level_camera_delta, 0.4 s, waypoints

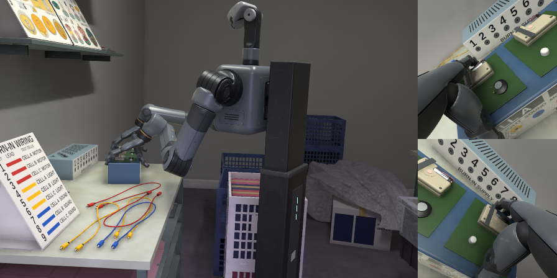R -369 412 2092, 7 100 2, -99 7 -8, 96, tips 14 -29 111, 32 129 108, 6 128 111, -20 129 106. L -323 422 1827, -1 100 1, 100 1 9, 96, tips 17 28 113, 33 -139 98, 6 -136 105, -21 -137 99. Base. Camera 1307, 1 16 99, 100 -4 0

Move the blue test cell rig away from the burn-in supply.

R505500502500500500500t506511506i499491506m500498500r501496503 L496501505500500500500t500496502i499513511m500508505r500506504 B500500501
